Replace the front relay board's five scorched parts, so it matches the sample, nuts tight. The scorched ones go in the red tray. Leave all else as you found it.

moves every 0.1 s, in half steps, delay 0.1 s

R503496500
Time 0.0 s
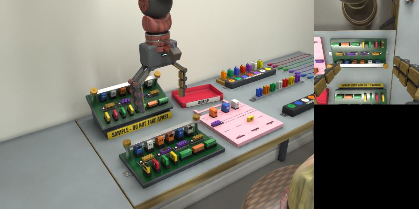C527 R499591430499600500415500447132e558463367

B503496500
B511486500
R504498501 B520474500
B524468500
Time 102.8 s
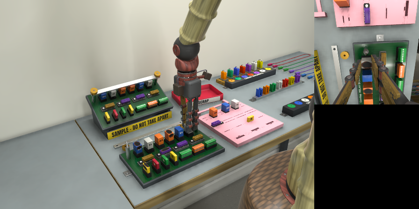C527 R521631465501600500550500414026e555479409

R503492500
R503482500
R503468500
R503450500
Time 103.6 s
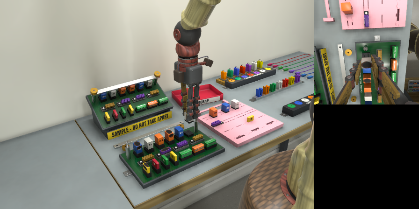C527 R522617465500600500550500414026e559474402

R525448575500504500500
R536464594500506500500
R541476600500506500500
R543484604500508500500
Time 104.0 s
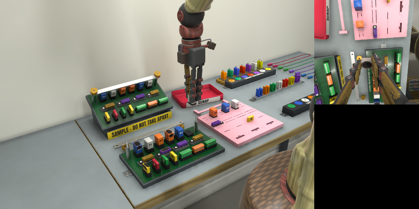C527 R527608480500600499548499412026e562472405

R541494603503508500500
R543500604503508500500
R541506603503508500500
R541508603503508500500
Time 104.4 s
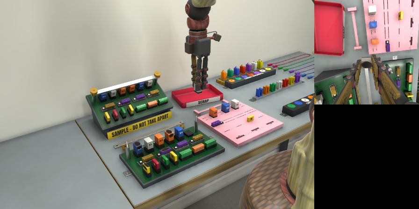C527 R535607502500600499543499410026e564478418

R541512603503508500500
R540516602503508500500
R540520602503510500500
R538524601503510500500
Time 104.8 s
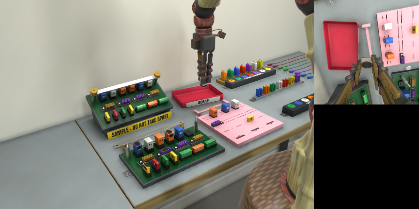C527 R543610523500600499538499408026e566488432

R537528600503508500500
R538532598503506500500
R534538590503506500500
R530542579
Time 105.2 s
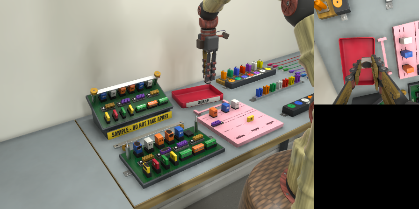C527 R551616544500600499533499406026e568502447

R519542558503502500500
R511536531
R503524510
R498508499
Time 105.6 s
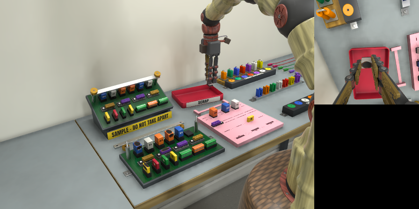C527 R554624554500600499532499405026e570516457

R498498496
hold
R500498497
hold
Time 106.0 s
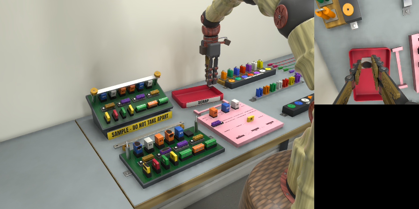C527 R555626554500600500532500405026e570517457

hold
R496494495
hold
hold
R498496496
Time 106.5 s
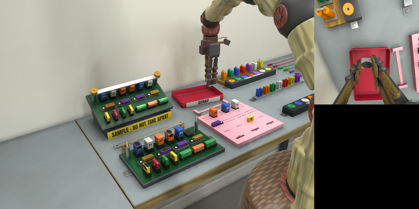C527 R554626554500600500532500405026e570517457

hold
hold
R496510502
R494524508
R494536505
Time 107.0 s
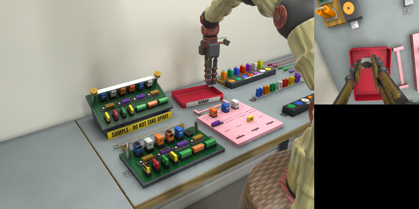C527 R554626555500600500532500405026e569518458

R497534500
R500524497
R501512496
hold
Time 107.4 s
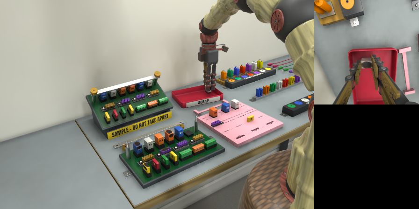C527 R553634556500600500532500405026e569523460

hold
R500498497500500500510
hold
hold
